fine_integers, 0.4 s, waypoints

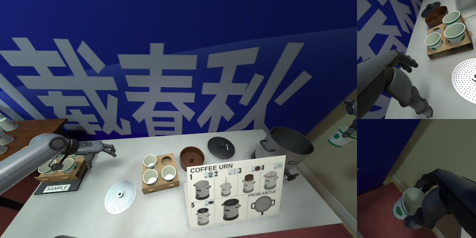R 607 -744 295, -1 0 -100, 51 -86 0, 65, tips 17 7 123, 27 89 124, 6 90 124, -13 41 66. L 401 423 167, -1 0 -100, -73 69 1, 94, tips 17 8 123, 29 -102 124, 6 -102 125, -13 -41 66. Base. Camera 135 9 707, 75 9 -66, 12 -99 0
60660,-74427,29514,30304,8263,-200,6550,1679,727,12333,2739,8856,12427,560,8998,12442,-1317,4073,6567,40138,42309,16737,12414,-28728,-97,9372,1683,841,12329,2865,-10200,12448,560,-10162,12473,-1314,-4052,6621,0,0,0

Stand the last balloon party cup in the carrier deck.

63830,-61450,35052,29504,10436,-117,6321,1747,930,12338,2735,8720,12435,560,8925,12414,-1323,4073,6493,40053,42348,16722,12411,-28728,-80,9345,1696,837,12340,2855,-10194,12451,560,-10183,12471,-1320,-4056,6545,0,0,-2
